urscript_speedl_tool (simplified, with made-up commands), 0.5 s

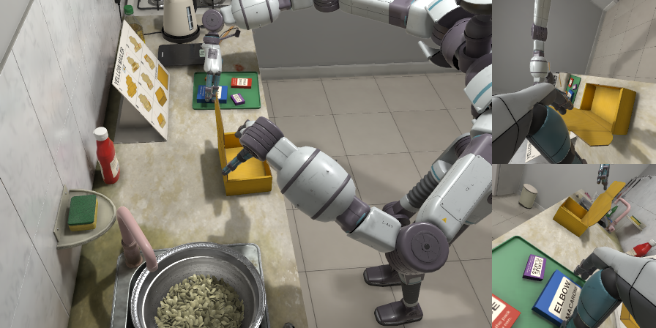R -115 1163 1585, -10 99 0, -2 0 -100, 112, tips 22 -7 154, 30 125 155, 6 126 155. L -15 978 1018, -54 82 20, -32 3 -95, 119, tips 21 14 152, 30 -130 154, 5 -130 154. Base. Camera 2112, 1 71 70, 100 -1 0

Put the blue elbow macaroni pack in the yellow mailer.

right: speedl(in_tool([0.004, 0.000, 0.041, 0.00, 0.00, 0.00]), a=5)
right: rq_move(40)
right: set_thumb([-0.002, 0.006, 0.000])
right: set_index([0.000, -0.004, 0.000])
right: set_middle([0.000, -0.016, 0.000])
left: speedl(in_tool([0.000, 0.000, 0.000, 0.00, 0.00, 0.00]), a=5)
left: rq_move(0)
left: set_thumb([0.000, 0.000, 0.000])
left: set_index([0.000, 0.000, 0.000])
left: set_middle([0.000, 0.000, 0.000])
set_base([0.000, 0.000, 0.000])
